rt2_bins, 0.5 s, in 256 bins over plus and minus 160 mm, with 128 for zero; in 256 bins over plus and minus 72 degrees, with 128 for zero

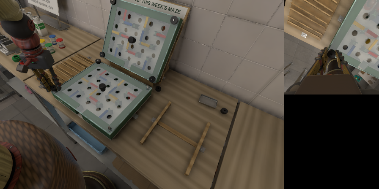R 309 303 950, -1 0 -100, 63 -78 0, 29. Base. Camera 220 -294 1453, 51 41 -76, 67 -74 5

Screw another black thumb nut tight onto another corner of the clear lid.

0 128 129 125 128 128 128 211 128 128 128
